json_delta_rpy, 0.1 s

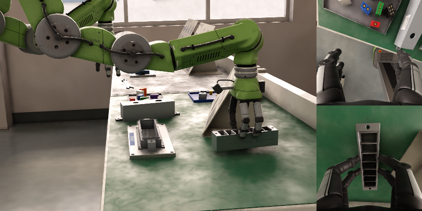R 608 -297 59, 1 0 -100, 22 97 0, 37, tips 18 -27 146, 18 26 146, -18 27 146, -18 -27 146. L 407 313 157, 0 0 -100, 0 -100 0, 126, tips 18 74 147, 18 -74 147, -18 -74 147, -18 74 147. Base. Camera -33 -1210 412, 38 89 -24, 92 -40 -3

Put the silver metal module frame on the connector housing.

{"right": {"position": {"x": -22.5, "y": 9.9, "z": 10.3}, "rotation": {"roll": -0.1, "pitch": 0.0, "yaw": 4.3}, "grip": 0.18}, "left": {"position": {"x": -0.3, "y": 0.1, "z": 0.1}}}
